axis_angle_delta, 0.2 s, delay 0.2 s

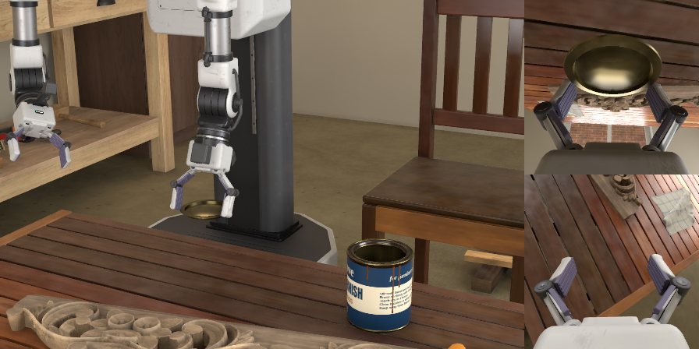R 602 -72 190, 53 60 -60, 85 -42 33, 96. L 563 283 125, 42 3 -91, -10 100 -1, 95. Camera 1844 1155 708, -82 -47 -31, -49 87 -2

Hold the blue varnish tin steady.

right position: 0.0 0.0 0.0; rotation: -0.57 -0.59 -0.57 0.1
left position: 0.7 9.9 3.4; rotation: 0.02 0.03 1.00 16.1; gripper: 8.8
